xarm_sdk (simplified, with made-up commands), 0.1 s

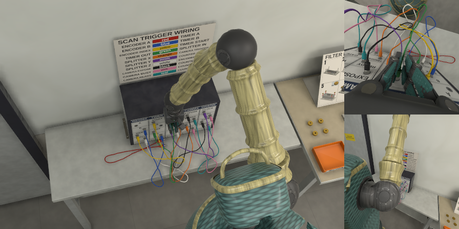R 582 -218 210, 1 -1 -100, 48 87 0, 12. Base. Camera 11 340 1729, 36 -34 -87, -65 -76 3
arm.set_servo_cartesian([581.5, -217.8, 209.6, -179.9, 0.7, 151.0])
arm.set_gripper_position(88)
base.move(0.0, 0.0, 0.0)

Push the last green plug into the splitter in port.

arm.set_servo_cartesian([585.3, -219.7, 209.4, -180.0, 1.6, 150.9])
arm.set_gripper_position(3)
